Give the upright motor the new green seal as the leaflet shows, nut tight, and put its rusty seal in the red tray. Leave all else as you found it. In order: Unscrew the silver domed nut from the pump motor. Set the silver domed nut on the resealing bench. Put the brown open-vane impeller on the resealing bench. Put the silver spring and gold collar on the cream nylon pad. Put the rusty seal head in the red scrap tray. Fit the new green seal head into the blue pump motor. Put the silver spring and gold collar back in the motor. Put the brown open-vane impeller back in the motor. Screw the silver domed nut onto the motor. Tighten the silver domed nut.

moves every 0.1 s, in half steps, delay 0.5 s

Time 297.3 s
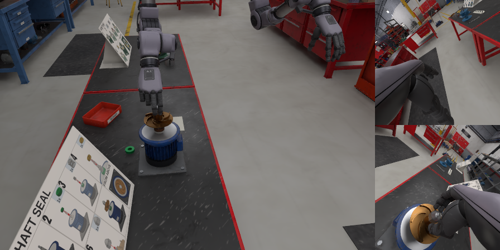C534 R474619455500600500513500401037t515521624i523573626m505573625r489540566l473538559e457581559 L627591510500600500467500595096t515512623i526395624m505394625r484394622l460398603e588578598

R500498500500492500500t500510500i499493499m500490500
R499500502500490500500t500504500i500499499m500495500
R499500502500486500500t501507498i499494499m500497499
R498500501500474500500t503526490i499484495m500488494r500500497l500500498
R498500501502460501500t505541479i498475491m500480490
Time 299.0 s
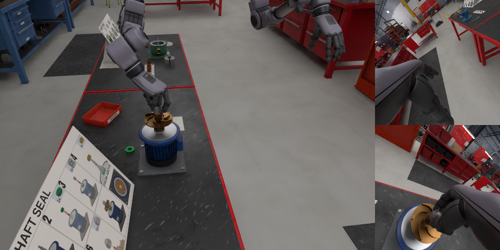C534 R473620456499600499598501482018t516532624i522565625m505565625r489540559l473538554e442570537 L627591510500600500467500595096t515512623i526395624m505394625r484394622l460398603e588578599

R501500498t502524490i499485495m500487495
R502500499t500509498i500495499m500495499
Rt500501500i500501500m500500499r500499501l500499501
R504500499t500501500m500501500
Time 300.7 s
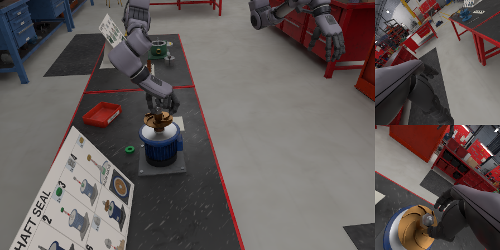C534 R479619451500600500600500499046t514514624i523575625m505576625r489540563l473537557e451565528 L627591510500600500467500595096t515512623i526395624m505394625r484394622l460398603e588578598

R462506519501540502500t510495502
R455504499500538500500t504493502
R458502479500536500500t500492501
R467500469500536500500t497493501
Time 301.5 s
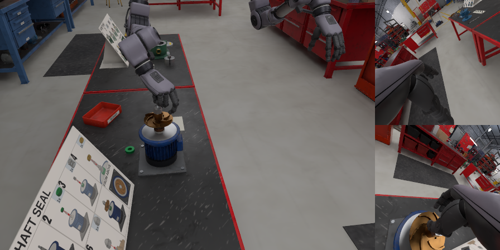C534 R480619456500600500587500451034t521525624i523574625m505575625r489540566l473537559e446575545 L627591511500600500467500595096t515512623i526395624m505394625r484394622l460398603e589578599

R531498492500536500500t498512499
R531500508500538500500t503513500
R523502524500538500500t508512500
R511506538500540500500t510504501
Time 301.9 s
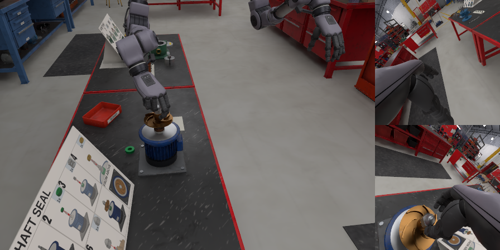C534 R474619449500600500569500427049t519510625i523574625m505575625r489540566l473537559e447575544 L627591510500600500467500595096t515512623i526395624m505394625r484394622l460398603e588578598

R486506538502538501500t508496501
R470506529502536501500t505492502
R459506516501536502500t501490502
R451504504501538502500t496488502
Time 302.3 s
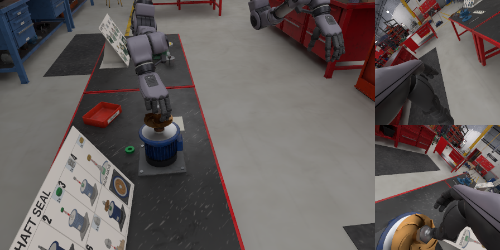C534 R478618445500600500548499412039t506521623i523574625m505575625r489540566l473537559e455576546 L627591510500600500467500595096t515512623i526395624m505394625r484394622l460398603e588578598

R454502488499538502500t495490501
R460500473499536502500t491496500
R480498464499536502500t493502499
R497498464499538502500t494507499
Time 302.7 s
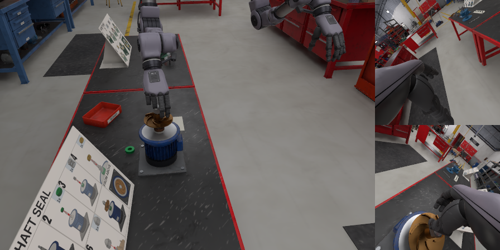C534 R478619451501600500523499403030t521529623i523574625m505575625r489540566l473537559e458580554 L628591510500600500467500595096t515512623i526395624m505394625r484394622l460398603e589578599

R513498474499536502500t498509499
R524498486499536502500t503511499
R533498500500538500500t507509500
R535500517500540500500t510504501
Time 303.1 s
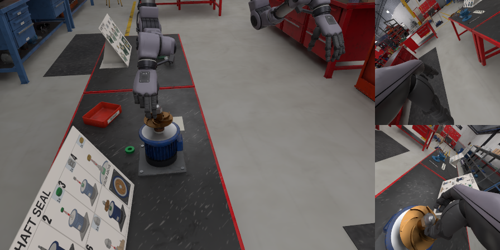C534 R470619450501600500497500400048t518511625i523574625m505575625r489540566l473537559e457580554 L627591511500600500467500595096t515512623i526395624m505394625r484394622l460398603e588578598

R523506539500538500500t508496502
R508508548502538501500t505492502
R498504547502538501500t501490501
R494502540501534502500t498490501
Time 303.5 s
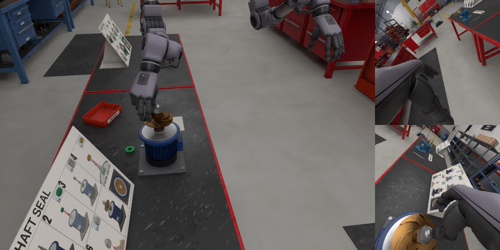C534 R469619445500600500472500404040t506520623i523574625m505575625r489540566l473537559e464577549 L627591510500600500468500595096t515512623i526395624m505394625r484394622l460398603e588578598

R494498523499522502500t497494500
Rt497499500
hold
Rt498502500
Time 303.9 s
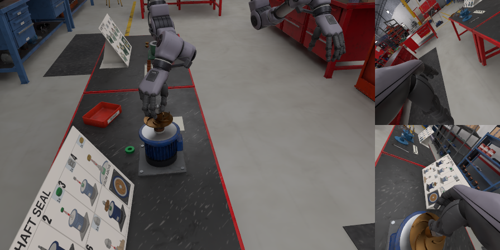C534 R475618450501600499447500415033t520527624i523574625m505575625r489540566l473537559e472577551 L627591510500600500467500595096t515512623i526395624m505394625r484394622l460398603e588578599

R498500501
R485500502502506501500
R469502500502514501500
R460500494500520500500
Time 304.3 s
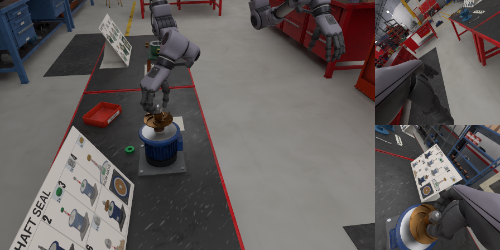C534 R474618455500600499433499426042t517517624i523574625m505575625r489540566l473537559e474578554 L627591510500600500467500595096t515512623i526395624m505394625r484394622l460398603e588578598

R460500487500520500500
R467498477500518500500
R479498468500518500500
R498498467498520499500t503504500
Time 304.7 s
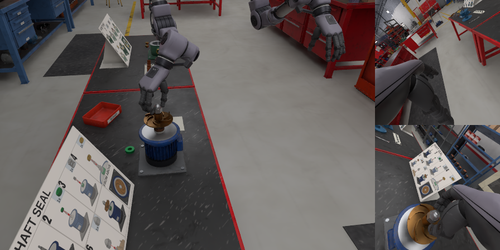C534 R472619456500600500431500427040t515519624i523574625m505575625r489540566l473537559e473578554 L627591510500600500467500595096t515512623i526395624m505394625r484394622l460398603e588578598

R517496467498520499500t505505500
R534498482500520500500t507502500
R542502498500520500500t506497501
R536504520500518500500t503494501
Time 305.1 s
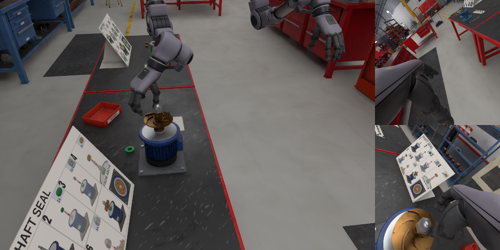C534 R464619453500600500422500437043t512516624i523574625m505575625r489540566l473537559e469577549 L627591511500600500467500595096t515512623i526395624m505394625r484394622l460398603e588578599

R526504534500518500500t501492501
R507504543502518501500t497490501
R490504545502520501500t495491501
R474504537502520501500t493494500
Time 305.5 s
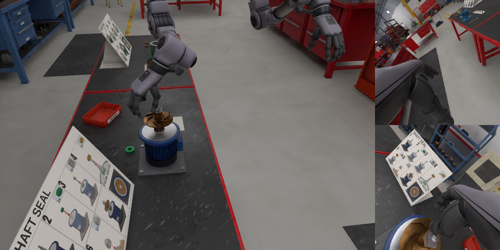C534 R467618447500600500414500449033t516526623i523574625m505575625r489540566l473537559e473573542 L627591510500600500467500595096t515512623i526395624m505394625r484394622l460398603e588578598

R464502520500518500500t493501500
R461500498500518500500t495504500
R467500483502518501500t497507500
R483498471502518501500t500509499
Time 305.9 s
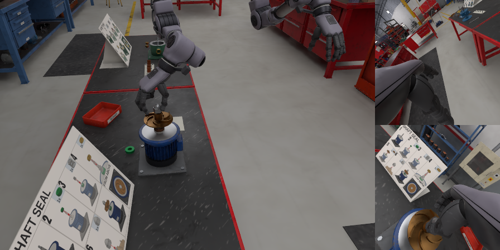C534 R471618453500600499408500461042t522517625i523574625m505575625r489540566l473537559e477573543 L628590510500600500467500595096t515512623i526395624m505394625r484394622l460398603e588578598

R500498467500520500500t505511499
R518498470498520499500t509508500
R535498478498520499500t510501501
R546502499500520500500t507495502
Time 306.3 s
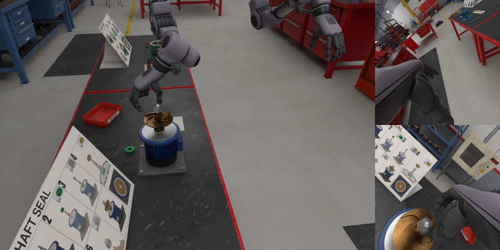C534 R464619457501600500403500474049t511510625i523574625m505575625r489540566l473537559e474574545 L627591511500600500467500595096t515512623i526395624m505394625r484394622l460398603e588578599

R547504516502520501500t504492502
R543502526502518501500t500490502
R532500527500516500500t497491501
R518498517500510500500t497495500
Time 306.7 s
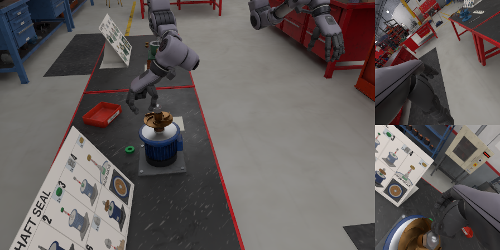C534 R463618451500600500401500486033t511527623i523574625m505575625r489540566l473537559e475569536 L627591510500600500467500595096t515512623i526395624m505394625r484394622l460398603e588578598

Rt497499500
Rt498501500
hold
Rt499503500i500498500m500499501
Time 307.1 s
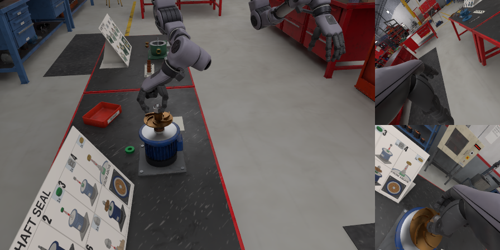C534 R472618454500600500400500501039t519520625i523574625m505575625r489540566l473537559e481565533 L627591510500600500467500595096t515512623i526395624m505394625r484394622l460398603e588578598

R500500500500498500500t499506500i499495500m500495501
R500500500500496500500t500509500i499492500m500492500
R500500500500494500500t500510500i499490500m500490500
R500500500500492500500t500506500i499495500m500494500
R500500500500488500500t500501500i500497500
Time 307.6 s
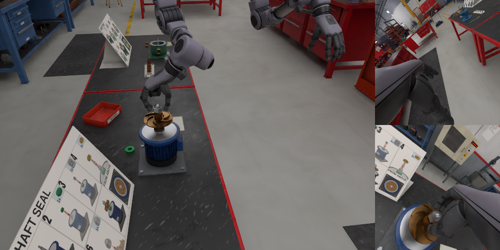C534 R474618455500600500400500504040t516519625i523574625m505575625r489540566l473537559e482565534 L627591510500600500467500595096t515512623i526395624m505394625r484394622l460398603e588578598

R499502502500484500500t502519494i499491497m500492496r500500499l500500499
R499502502500474500500t504536485i499483494m500484492r500500497l500500498
R500502500500460500500t505543478i498478491m500480490l500500497
R500500500500438500500r500500497
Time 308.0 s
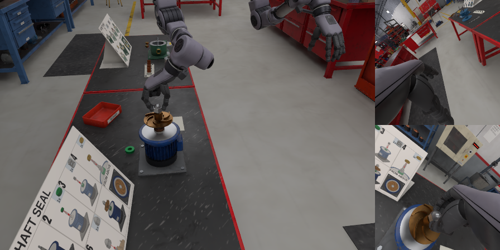C534 R474618455500600500400500501024t515527625i522566626m505566626r489540566l473537559e482566534 L627591510500600500467500595096t515512623i526395624m505394625r484394622l460398603e588578598

R499500502500416500500t507542478i498476490m500479490r500500497l500500498
R499502502498398499500t507540480i498476491m500479490l500500498
R499502502498390499500t507537482i498478492m500481491r500500497l500500498
R497502503498386499500t507533485i498481493m500483492l500501498
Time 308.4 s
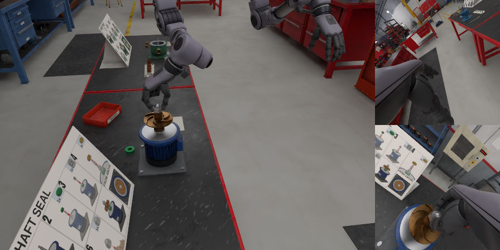C534 R474618455500600500401500486019t515530624i522565625m505564625r489540564l473537558e482568538 L627591510500600500467500595096t515512623i526395624m505394625r484394622l460398603e588578598

R498502501500386500500t506529488i499483494m500485493r500501497l500501498
R498502501501384498500t505526490i499485495m500487494l500501498
R498502501501386498500t504524491m500488495r500501498l500501498
R498502501501382498500r500501498
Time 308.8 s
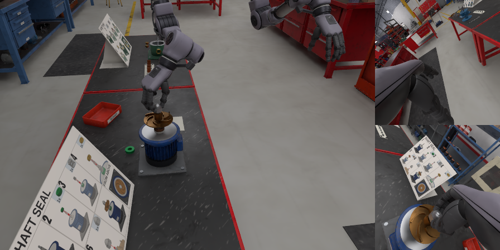C534 R474618455500600500429500430019t513531624i522565625m505565625r489540561l473537555e477576550 L627591510500600500467500595096t515512623i526395624m505394625r484394622l460398603e589578598

R500502500501384498500i499484495l500501499
R500502500501386496500t504529488i499482494m500486494r500501499l500501499
R498502501503386497500t504532487i498481494m500485494r500501500
R498502501503384497500t505533486i498480493m500484493r500501500l500501500
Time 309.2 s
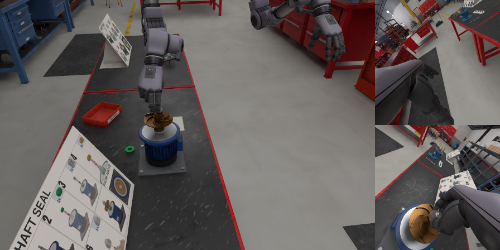C534 R474618455499600500503500400019t515530624i522566626m505564625r488541558l473538552e462581559 L627591510500600500467500595096t515512623i526395624m505394625r484394622l460398603e589578598

R498502501502384499500
R498502501502386499500
R498502501504384499500
R499502502504394501500t504531487i498481493m500485494
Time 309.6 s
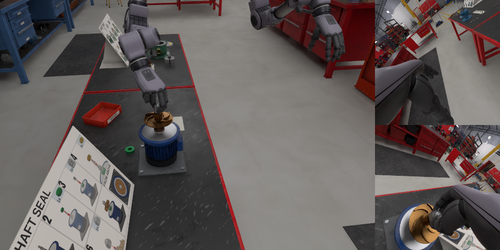C534 R473618455499600499568500427019t515530624i522565626m505564625r488542556l472540551e444577551 L627591510500600500467500595096t515512623i526395624m505394625r484394622l460398603e588578599

R499500502502412501500
R499496504502446501500
R499492504504480501500
R498492501
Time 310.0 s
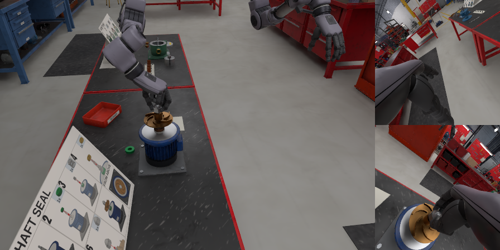C534 R473618455500600498599500511019t515530624i522565626m505564625r488543556l472540551e444567532 L627591510500600500467500595096t515512623i526395624m505394625r484394622l460398603e588578599

Rt505530488i499482494m500486494
Rt505529489m500487494
R499498502t505528489i499483494
hold
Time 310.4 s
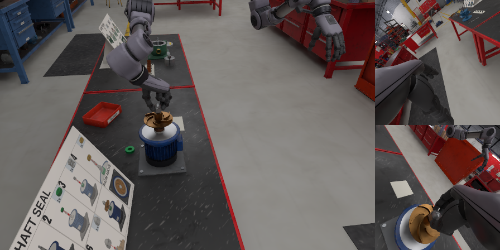C534 R473618455501600499581500559019t515530624i522565625m505564625r488543556l472540551e456554516 L627591510500600500467500595096t515512623i526395624m505394625r484394622l460398603e588578598

hold
R499486502500502500500t504527490
R499472504500504500500
R498470516500510500500
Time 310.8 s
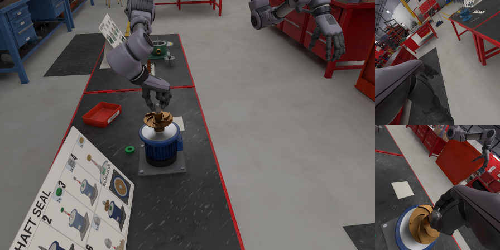C534 R473617455500600500580500560019t515530624i522565626m505564625r488543556l472540551e457552515 L627591510500600500467500595096t515512623i526395624m505394625r484394622l460398603e588578598

R501480529500518500500
R501500550502526501500
R504518565502532501500t504528489
R504532573501536498500
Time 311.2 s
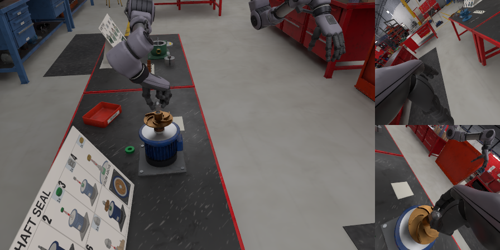C534 R473615455500600500581500559019t515530624i522565625m505564625r488543556l472540551e457553516 L627591510500600500467500595096t515512623i526395624m505394625r484394622l460398603e588578598

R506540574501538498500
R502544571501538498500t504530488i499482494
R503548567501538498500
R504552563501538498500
